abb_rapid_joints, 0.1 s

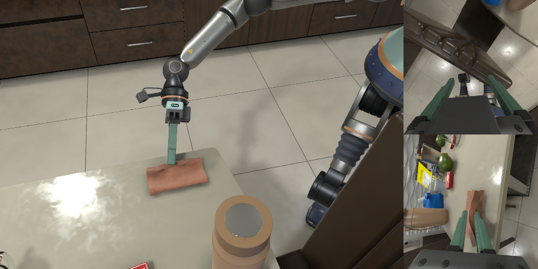R joints 39 69 -56 59 -32 41 -6, 553 -489 793, 73 42 -54, -36 -43 -83, 16. L joints 118 14 -95 87 -63 94 -108, 410 22 1045, 0 0 -100, 0 -100 0, 80. Torso joints 281. Camera 926 -142 1446, -55 -38 -74, -55 84 -2
T_ROB_R: MoveAbsJ [38.6,69.1,-56.0,58.9,-32.0,40.7,-6.5], vmax, fine, tool0;
T_ROB_R: g_MoveTo 16.1;
T_ROB_L: MoveAbsJ [118.2,14.4,-94.8,86.8,-62.9,94.0,-107.8], vmax, fine, tool0;
T_ROB_L: g_MoveTo 80.0;
Set_torso [281.4];

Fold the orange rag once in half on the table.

T_ROB_R: MoveAbsJ [37.3,71.1,-55.1,59.4,-30.5,41.9,-7.4], vmax, fine, tool0;
